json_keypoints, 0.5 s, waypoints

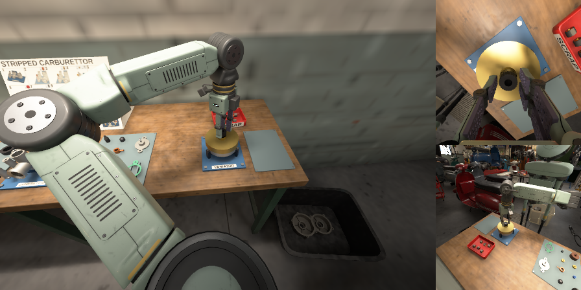R 653 -62 120, 0 0 -100, 82 -57 0, 37. Base. Head -5 46. Camera 236 -7 483, 69 -6 -72, -9 -100 0
{"arm": {"points": [653.4, -61.8, 239.9, 630.0, -45.4, 120.0, 676.6, -77.8, 119.9]}, "base": [0.0, 0.0, 0.000], "head": [-0.091, 0.809]}

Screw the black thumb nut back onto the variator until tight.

{"arm": {"points": [653.8, -61.7, 239.6, 633.9, -66.8, 119.7, 673.3, -56.4, 119.6]}, "base": [-0.5, 0.0, 0.000]}
